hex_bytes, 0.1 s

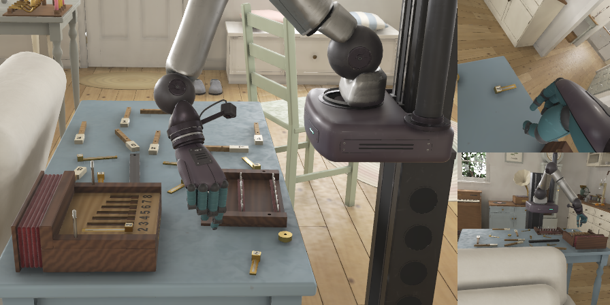R -22 566 1123, 0 100 1, 51 1 -86, 10, tips 15 29 124, 15 65 126, 7 43 72, -10 40 66, -22 39 59. Base. Camera 1431, 1 36 93, 100 -2 0

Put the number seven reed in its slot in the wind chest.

8DF8358477F57FE9A0E418008008008008008008017FE811800800800800800800800800800
